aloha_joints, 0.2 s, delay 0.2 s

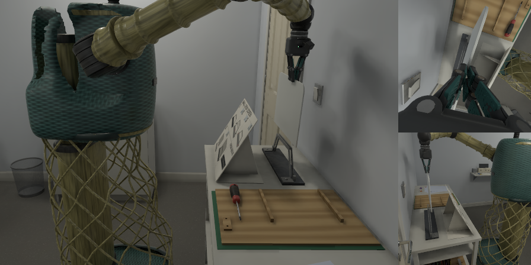R joints 116 22 71 93 115 79 147, 750 38 412, -1 4 -100, -99 -13 1, 5. Torso joints 774. Base. Camera 515 -1235 568, -10 95 -30, 99 11 1
[2.026, 0.390, 1.235, 1.627, 2.013, 1.381, 2.570, 0.04, 0.774, 0.000, 0.000, 0.000]

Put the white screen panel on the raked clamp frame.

[2.005, 0.353, 1.237, 1.627, 2.009, 1.329, 2.607, 0.00, 0.774, 0.000, 0.000, 0.000]
